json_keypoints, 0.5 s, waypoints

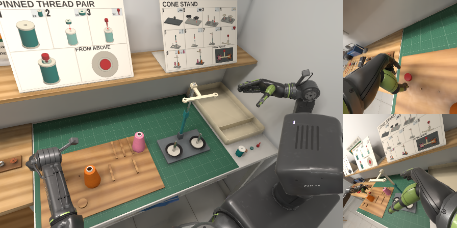R 358 -283 1183, 16 89 -42, 98 -18 0, 96, tips 15 -12 123, 21 106 124, 4 106 125, -13 107 122, -28 104 102. L 614 485 879, -1 0 -100, -94 -35 1, 32, tips 15 -14 124, 15 -79 125, 7 -43 74, -10 -41 66, -21 -40 59. Base. Camera 43 415 1681, 53 -48 -70, -56 -81 14
{"right": {"points": [339.2, -390.3, 1233.3, 301.3, -272.9, 1183.0, 415.4, -293.2, 1183.0], "thumb": [15.0, -12.0, 123.1], "index": [21.1, 105.7, 124.2], "middle": [4.0, 106.2, 125.3], "ring": [-12.5, 106.7, 121.6], "little": [-28.1, 104.4, 102.2]}, "left": {"points": [615.1, 485.1, 999.1, 589.7, 475.6, 879.3, 638.6, 493.7, 878.8], "thumb": [14.9, -14.2, 124.1], "index": [14.8, -79.2, 125.4], "middle": [6.6, -43.4, 73.7], "ring": [-9.8, -40.5, 65.6], "little": [-21.0, -39.6, 59.3]}, "base": [0.0, 0.0, 0.000]}

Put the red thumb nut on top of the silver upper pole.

{"right": {"points": [339.3, -390.2, 1233.2, 301.4, -272.7, 1182.9, 415.6, -293.1, 1183.0], "thumb": [14.9, -11.9, 123.1], "index": [21.1, 105.6, 124.3], "middle": [3.9, 106.2, 125.3], "ring": [-12.6, 106.7, 121.6], "little": [-28.2, 104.3, 102.2]}, "left": {"points": [617.6, 482.7, 954.0, 590.9, 472.6, 834.2, 642.5, 491.8, 833.8], "thumb": [14.9, -12.2, 124.1], "index": [14.8, -81.2, 125.4], "middle": [6.7, -43.4, 73.8], "ring": [-9.8, -40.5, 65.7], "little": [-20.8, -39.5, 59.3]}, "base": [-0.1, 0.2, 0.000]}
